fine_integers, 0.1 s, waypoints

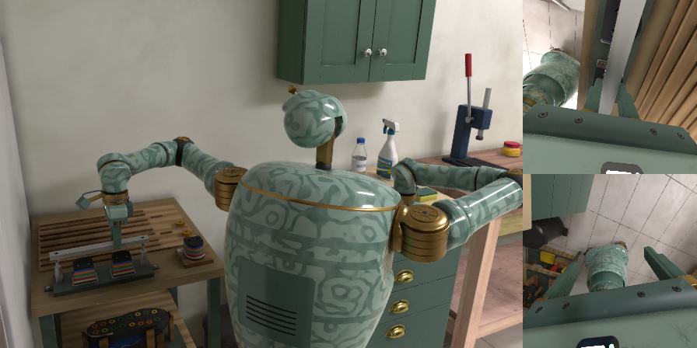R 432 -129 936, 0 0 -100, 0 -100 0, 110. L -69 521 964, -4 2 -100, 58 81 -1, 25. Base. Camera -859 -369 1564, 83 46 -33, 49 -87 2
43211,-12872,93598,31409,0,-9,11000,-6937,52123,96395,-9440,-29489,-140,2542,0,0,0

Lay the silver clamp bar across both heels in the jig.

43284,-12892,93532,31420,16,-17,11000,-6937,52123,95995,-9422,-29430,-174,1344,45,1,0
